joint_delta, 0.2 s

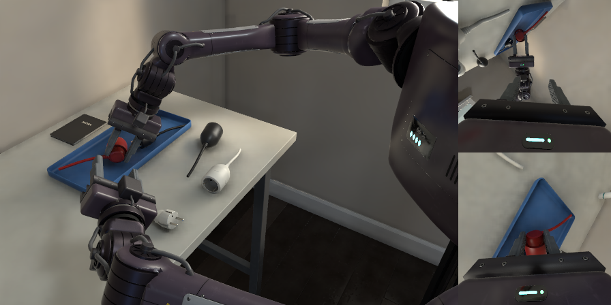R joints 49 66 -47 83 -59 -17 4, 613 -426 44, 52 5 -85, 85 -5 52, 36. L joints 52 2 -45 55 -48 22 -11, 597 -208 162, 8 -100 -3, 80 5 60, 59. Torso joints 660. Camera 516 388 618, -17 -79 -59, -98 20 0

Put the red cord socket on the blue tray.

R500500500501500500500514
